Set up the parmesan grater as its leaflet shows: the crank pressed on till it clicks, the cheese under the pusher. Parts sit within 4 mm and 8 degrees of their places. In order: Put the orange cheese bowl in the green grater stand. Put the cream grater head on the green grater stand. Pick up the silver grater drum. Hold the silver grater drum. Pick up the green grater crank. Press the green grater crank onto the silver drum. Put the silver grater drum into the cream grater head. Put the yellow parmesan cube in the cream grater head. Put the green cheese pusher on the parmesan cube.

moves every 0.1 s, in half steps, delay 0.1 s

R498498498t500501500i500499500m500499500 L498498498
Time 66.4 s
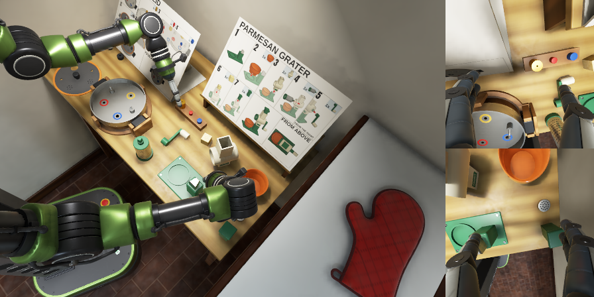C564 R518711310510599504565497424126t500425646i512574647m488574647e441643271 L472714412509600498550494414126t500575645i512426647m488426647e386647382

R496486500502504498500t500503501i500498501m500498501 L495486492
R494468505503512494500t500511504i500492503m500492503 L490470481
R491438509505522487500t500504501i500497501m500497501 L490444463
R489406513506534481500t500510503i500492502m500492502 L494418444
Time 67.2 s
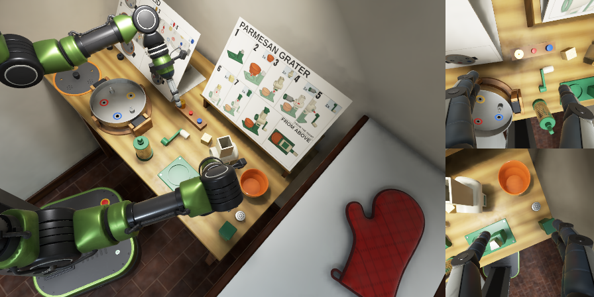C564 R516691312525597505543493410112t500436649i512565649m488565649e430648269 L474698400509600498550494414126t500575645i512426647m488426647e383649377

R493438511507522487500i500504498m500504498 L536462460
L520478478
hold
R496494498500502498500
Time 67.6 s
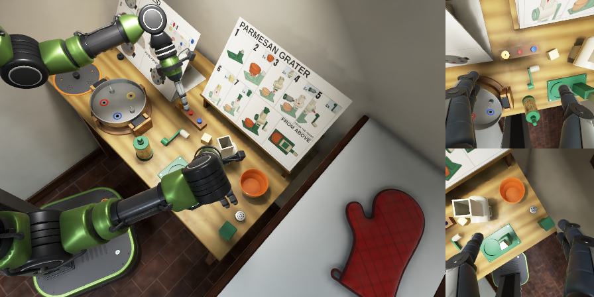C564 R516681314532595505532494405124t500429646i512570647m488570647e424650269 L479692394509600498550494414126t500575645i512426647m488426647e387648376

hold
R498498498
L498498500
hold
hold
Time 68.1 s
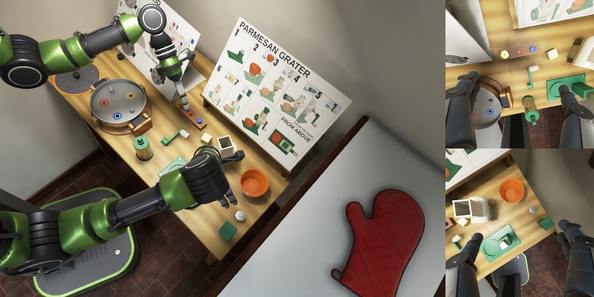C564 R516681314533594504531494405125t500428646i512571647m488571647e424650269 L479692393509600498550494414126t500575645i512426647m488426647e387648376

hold
L496498500
hold
hold
hold
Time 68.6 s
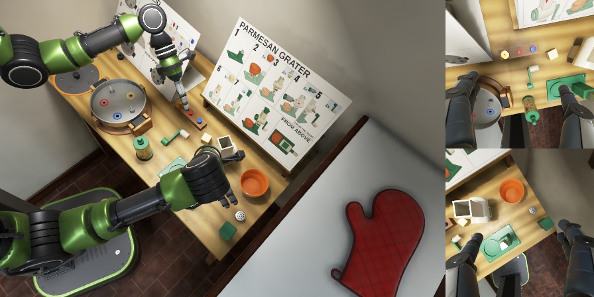C564 R516681314532594504531494405125t500428646i512571647m488571647e424650269 L479692393509600498550494414126t500575645i512426647m488426647e387648376

hold
R498504500 L498504500
R498518500e502518502 L498516498e504516502
R498536500e502536500 L498536498e502534502
R496554498e502550500 L498554498e502550502
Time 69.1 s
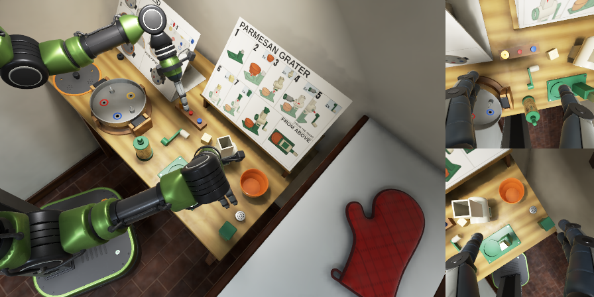C564 R516683314533594504531494405125t500428646i512571647m488571647e424651269 L479693394509600498550494414126t500575645i512426647m488426647e387648376

R498562498e500556500 L498562500e502554502
R498562498e500556500 L500562500e502556502
R498560500e502556500 L498558500e502556502
R498548500e504556502 L498548500e504556502
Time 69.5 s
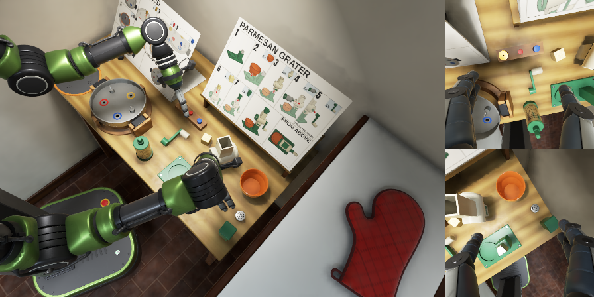C564 R516692314532595504531494405125t500428646i512571647m488571647e423659269 L479703393509600498550494414126t500575645i512426647m488426647e387657376

R498532500e506546501 L498532498e504546502
hold
hold
hold
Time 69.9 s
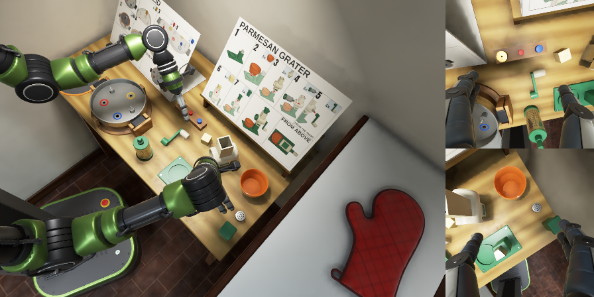C564 R516697314533594504531494405125t500428646i512571647m488571647e424667269 L479708393509600498550494414126t500575645i512426647m488426647e387665376

hold
R511508507502502500500
R528518515502506498500 L498500500
R551530529506510495500
R570542539507516491500
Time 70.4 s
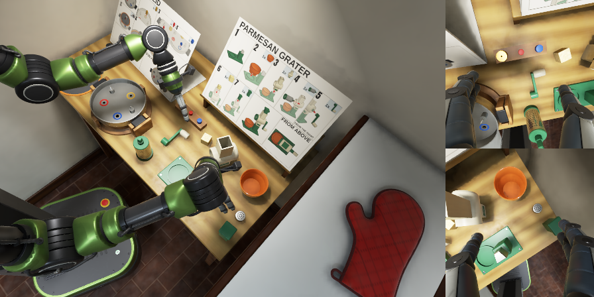C564 R517699315533594504530494405125t500428646i512571647m488571647e425667269 L479708393509600498550494414126t500575645i512426647m488426647e387665376

R585550546511520489500
R589556549511522487500
R587558545511520489500
R578558540509516489500
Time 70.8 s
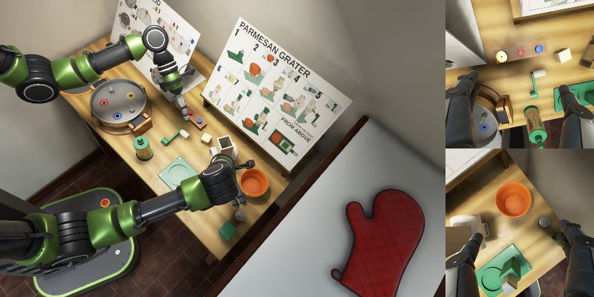C564 R530706322537593505521497402125t500428646i512571647m488571647e432664272 L479708394509600498550494414126t500575645i512426647m488426647e387665376

R561554528
R542544518503506494500
R523528508
hold
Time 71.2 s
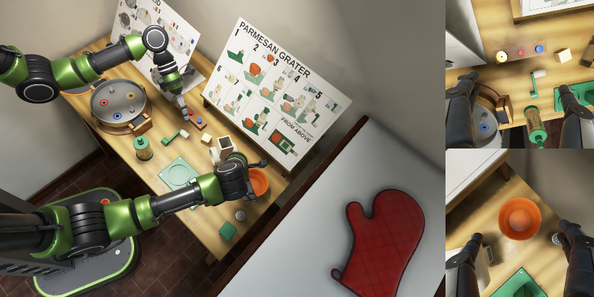C564 R540714327541591506514500401125t500428646i512571647m488571647e439660276 L479708394509600498550494414126t500575645i512426647m488426647e387665376

hold
R500500500500500500500
hold
hold
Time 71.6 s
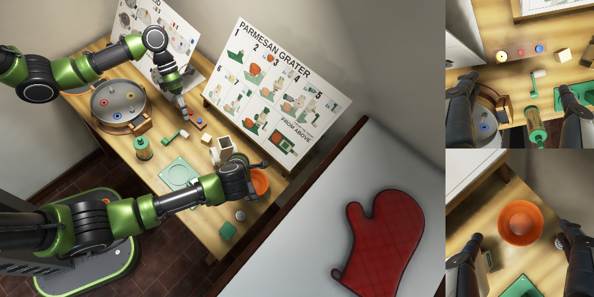C564 R542717328542591506513500401125t500428646i512571647m488571647e440659276 L479708393509600498550494414126t500575645i512426647m488426647e387665376

hold
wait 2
R496496498
hold
R496496498
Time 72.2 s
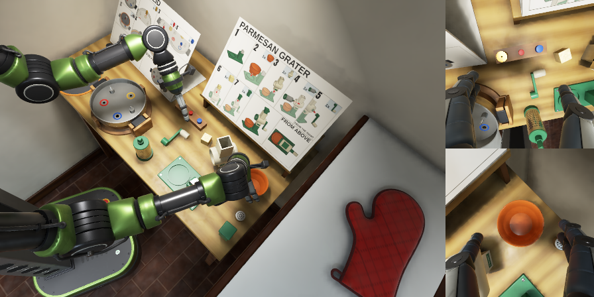C564 R543717328542591506513500401125t500428646i512571647m488571647e441659276 L479708393509600498550494414126t500575645i512426647m488426647e387665376

hold
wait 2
R504514500t500504500i500496500m500496500
R512528501
R518544502i500496500m500496500
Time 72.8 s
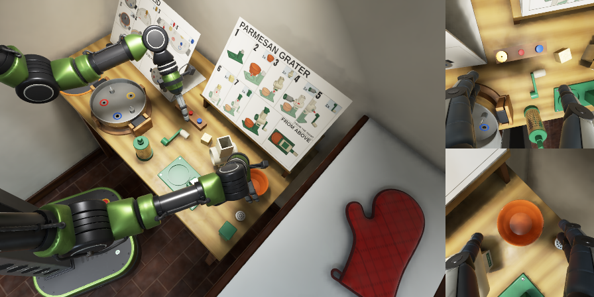C564 R542717328542591506513500401123t500429646i512569647m488569647e440659276 L479708393509600498550494414126t500575645i512426647m488426647e387665376

R522550502t500502500
R520550502t500512502i500491502m500491502
R518540500t500502500i500498500m500498500
R510524501t500509501i500492501m500492501
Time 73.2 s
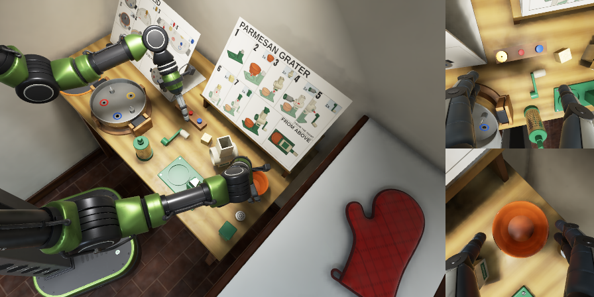C564 R546725328542591506513500401111t500436647i512564647m488564647e445656278 L479708394509600498550494414126t500575645i512426647m488426647e387665376

Rt500495499i500504499m500504499
R500502500t500495499
hold
Ri500502499m500502499
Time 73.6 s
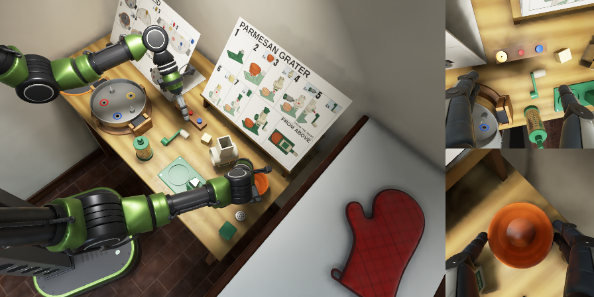C564 R547728328542591506513500401109t500436647i512563647m488563647e448654279 L479708393509600498550494414126t500575645i512426647m488426647e387665376

Rt500499499
Rt500502499i500497499m500497499
Rt500511500i500489500m500489500
Rt500512500i500488500m500488500
Ri500494500m500494500
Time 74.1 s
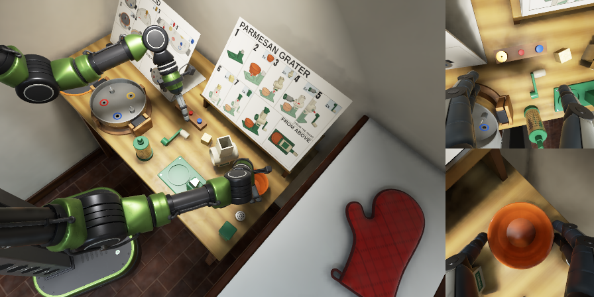C564 R548728328542591506513500401100t500441646i512558647m488558647e448654279 L479708393509600498550494414126t500575645i512426647m488426647e387665376

Rt500503500i500497500m500497500
Rt500507501i500493501m500494501
Rt500514501i500488501m500489501
Rt500514501i500488501m500489501
R498494498t500516500i500486500m500486500
R498478498
R496456498i500486500
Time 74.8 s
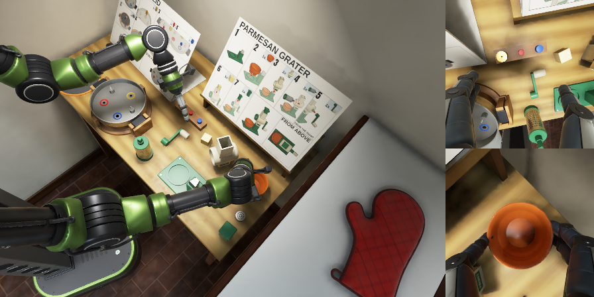C564 R547728328542591506513500401089t500447646i512553647m488553647e448654279 L479708393509600498550494414126t500575645i512426647m488426647e387665376

R485422493500502500500
R471396489
R448384479500502500500
R431382473500504500500
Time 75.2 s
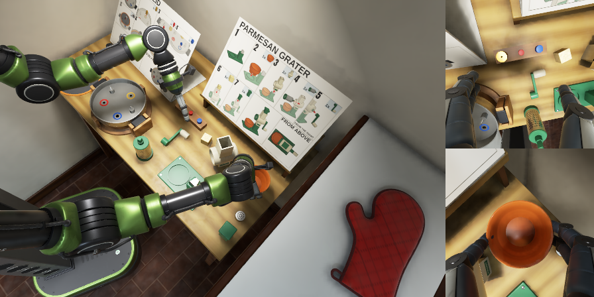C564 R545716327542591505512500401088t500447646i512553647m488551647e444657277 L479708393509600498550494414126t500575645i512426647m488426647e387665376

R412388469
R400396470500504500500
R387412477500504500500
R376428486500506500500
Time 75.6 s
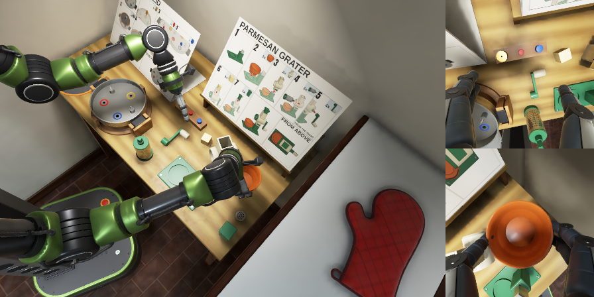C564 R532699323542590505511500401088t500447646i512553647m488551647e432664273 L479708393509600498550494414126t500575645i512426647m488426647e387665376

R365448498
R358464504498506502500
R355480513498506502500
R353490517
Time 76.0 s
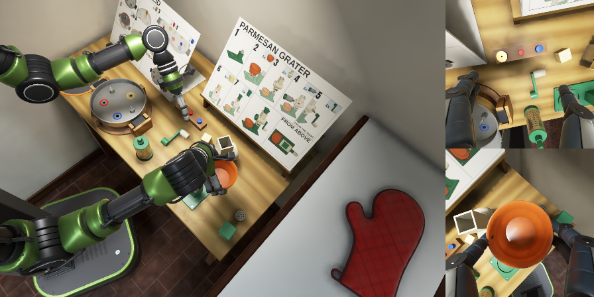C564 R512691322542591503508500400088t500447646i512553647m488551647e417669269 L479708393509600498550494414126t500575645i512426647m488426647e387665376

R353500519500506500500
R356506523
R366526530500504500500
R385548538500504500500
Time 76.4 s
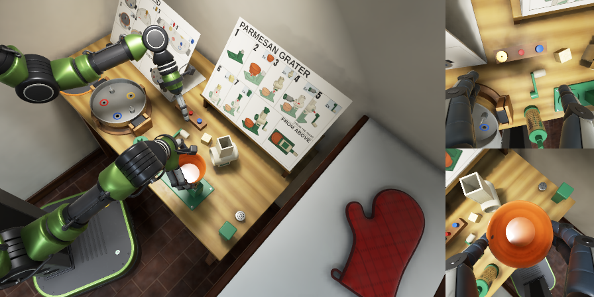C564 R489691326542591502505500400088t500447646i512553647m488551647e401672263 L479708394509600498550494414126t500575645i512426647m488426647e387665376

R428578543500504502500
R473602549502504502500
R509614547
R524614542502504500500
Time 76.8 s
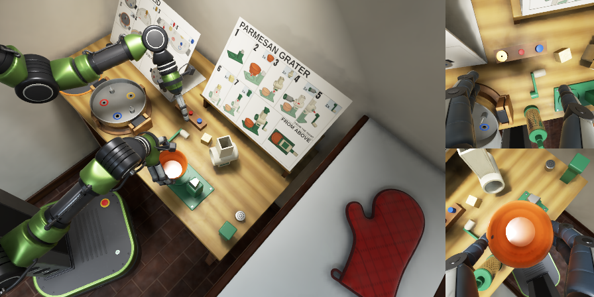C564 R478703333542591501502500400088t500447646i512553647m488551647e393672257 L479708393509600498550494414126t500575645i512426647m488426647e387665376

R523596528
R514574517
R505544508
R500522502
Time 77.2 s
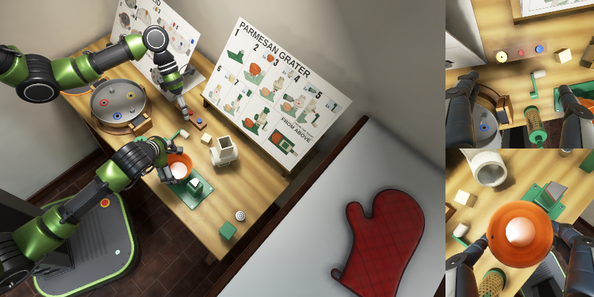C564 R482719337542591500501500400088t500447646i512553647m488551647e396672259 L480708394509600498550494414126t500575645i512426647m488426647e387665376

hold
hold
hold
hold
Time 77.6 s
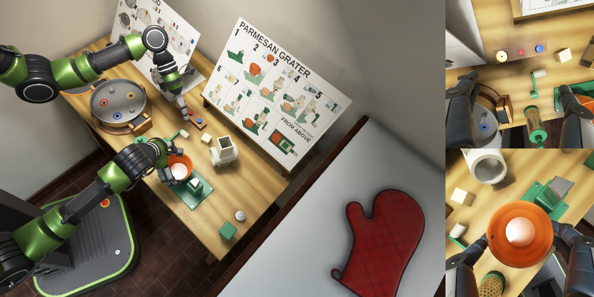C564 R482721338542591501501500400088t500447646i512553647m488551647e396672259 L479708394509600498550494414126t500575645i512426647m488426647e387665376

R498508498
R498516496498500498500
R498524496
R498524498
R498524498
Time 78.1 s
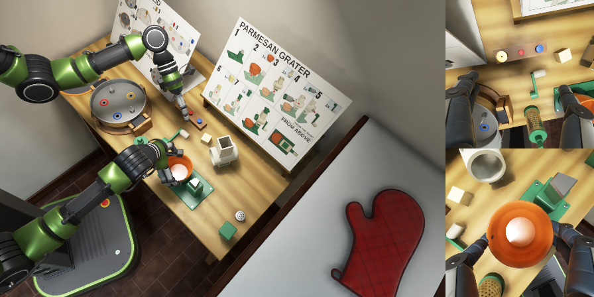C564 R482723337542591500501500400088t500447646i512553647m488551647e396672259 L479708394509600498550494414126t500575645i512426647m488426647e387665376

R500520498
hold
R498506498
hold
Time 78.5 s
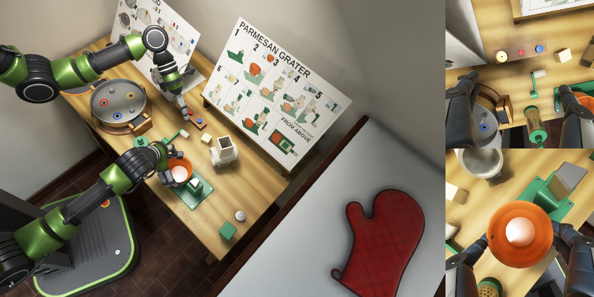C564 R482726337543590500501499400088t500447646i512553647m488551647e396672259 L479708394509600498550494414126t500575645i512426647m488426647e387665376

hold
Rt500512500i500489500m500492500 L505494487510510497500t500496500i500504500m500504500
Rt500504500i500496500m500497500 L512490477521522492500t500488500i500512500m500512500
Rt500499500i500501500m500501500 L520484464537540488500t500488500i500512500m500512500
R498496498t500498500i500502500m500502500 L525480453549554485500t500489500i500511500m500511500
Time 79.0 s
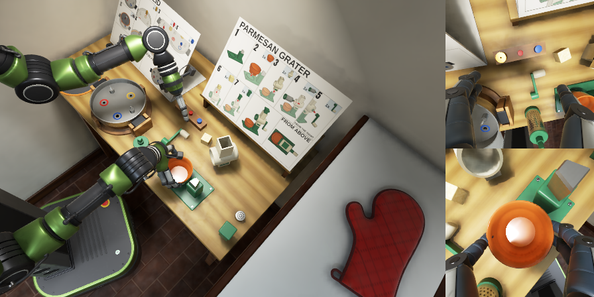C564 R482727337543590500501499400089t500447646i512554646m488552647e396672259 L480708393510599501546496411121t500570646i512432647m488432647e387665375

R490482499t500497500i500503500m500503500 L529478451557564484500t500489500i500511500m500511500
R481464496t500496500i500504500m500504500 L527480451559570484500t500489500i500511500m500511500
R462440480t500490500i500509500m500510500 L525480453557574486500t500489500i500511500m500511500
R447428455500498500500t500492500i500507500 L524482457555576488500t500494500i500503500m500503500
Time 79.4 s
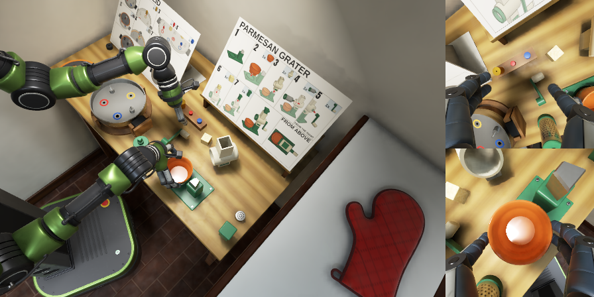C564 R481725337543590500501499400094t500444646i512556647m488554647e395672259 L484706387520596521521517404095t500557646i512445647m488445647e387666370

R434432424 L522482460553578491500t500491500i500507500m500507500
R432446400498498500500 L520484460552578493500t500498500i500503500m500503500
R430458386t500499500 L520484462550580497500t500497500i500504500m500504500
R434466386498498500500 L520486464550580499500t500489499i500508500m500508500
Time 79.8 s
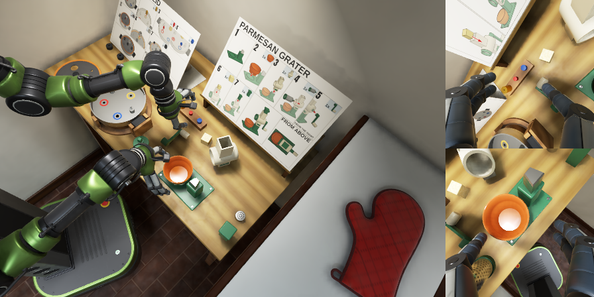C564 R472714328543590500502500400111t500436646i512564647m488563647e386671250 L489702380541583537480548415075t500546646i512454647m488454647e386666365

R444472401 L521484466549582503500t500499500i500502500m500502500
R458480424 L521486468547582505500
R473488454 L521484468547582509500t500505500
R486494477498500500500 L521486470545582511500
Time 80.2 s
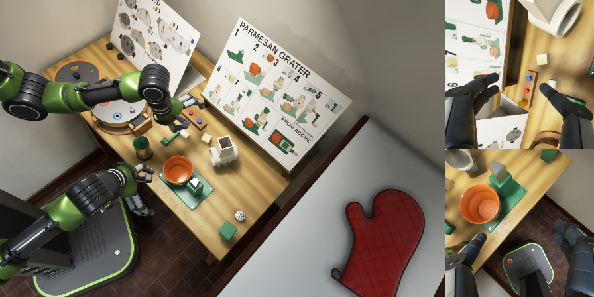C564 R463710311543590501503499400112t500435646i512564647m488563647e372667241 L493700375557573537448567447068t500543646i512458647m488458647e386666362

L521484470546582513500
L521484470546582517500
L523484468544580520500
L523482468545580524500
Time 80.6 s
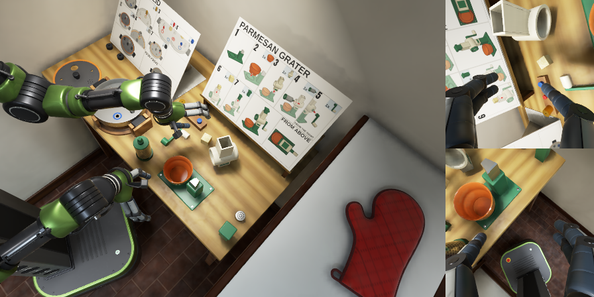C564 R462709308542591500503499400112t500435646i512564647m488563647e369666239 L497698370567570526429570493071t500545646i512457647m488457647e388665360

L523482468545578526500
L525482465545578530500
L527480465545576532500
L528480463546576536500
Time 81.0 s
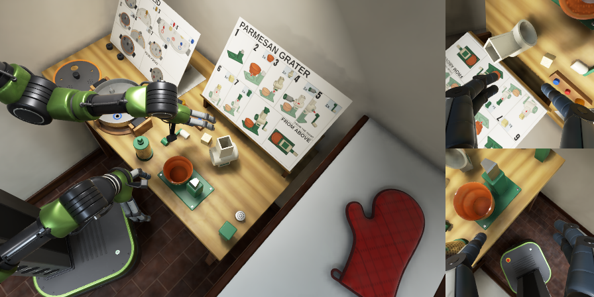C564 R461709308542591500503498400112t500435646i512564647m488563647e369666239 L501695364566574514428556541071t500545646i512457647m488457647e393663358

L532482461546574538500
L536482456546572542500
L540484454547568544500
L543488451544562542500
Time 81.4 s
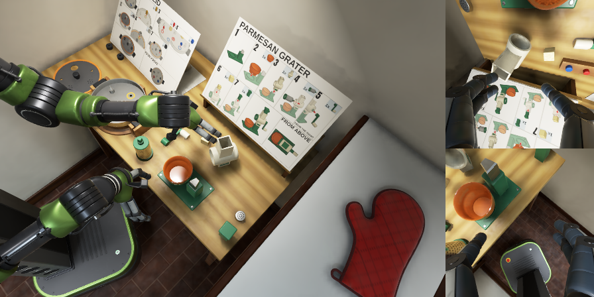C564 R462709308542591500503498400112t500435646i512564647m488563647e369666239 L506693358555583509444528578071t500545646i512457647m488457647e402658353

L542500460533544531500
L537512468520526518500
L524514481
hold
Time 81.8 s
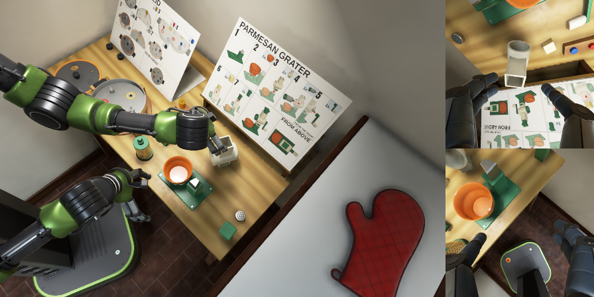C564 R462709308542591500503498400112t500435646i512564647m488563647e369666239 L513693351541590513466502594071t500545646i512457647m488457647e413650347

hold
hold
hold
hold
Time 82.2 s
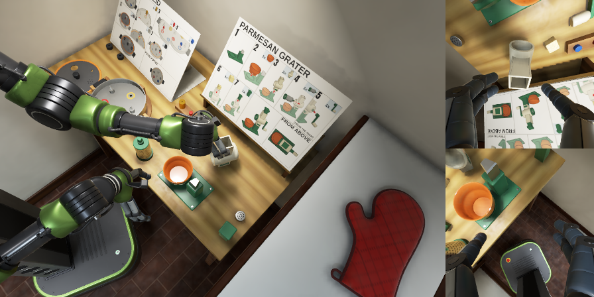C564 R462709308542591500503498400112t500435646i512564647m488563647e369666239 L515694350540591514467500595071t500545646i512457647m488457647e415648347

hold
hold
hold
R498500502
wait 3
L504512504t500496500i500504500m500504500
L513528507502502500500t500495500i500505500m500505500
L519544510t500495500
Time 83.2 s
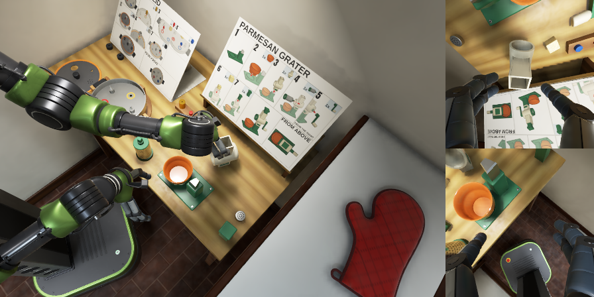C564 R462709308542591500503498400112t500435646i512564647m488563647e369666239 L515695350540591514467500595068t500543646i512458647m488458647e415648347

L523550510t500495500i500505500m500505500
L521548508500500500500i500503500m500503500
L517538506t500487498i500510499m500510499
L509524505t500496499i500504499m500504499
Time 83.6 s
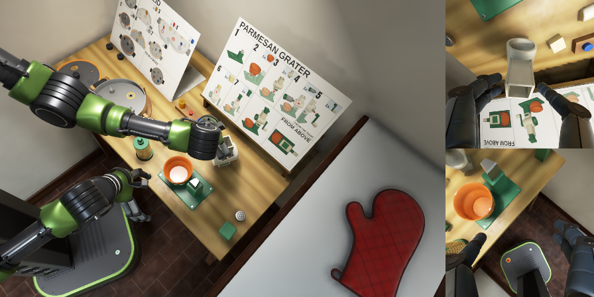C564 R462709308542591500503498400112t500435646i512564647m488563647e369666239 L519703352540591514468499595057t500537646i512463647m488463647e418645347

R496498500 Lt500502500i500499500m500499500
L498504502
hold
Li500499500m500499500
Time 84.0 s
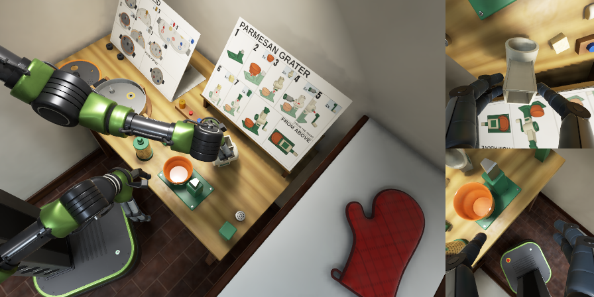C564 R462709308542591500503498400112t500435646i512564647m488563647e369666239 L520705352540591514468500595055t500536645i512465647m488465647e420643347

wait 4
L496498500
hold
hold
Lt500492500i500508500m500508500
Lt500497500i500503500m500503500
Lt500485497i500511498m500511498
Lt500495500i500505500m500505500
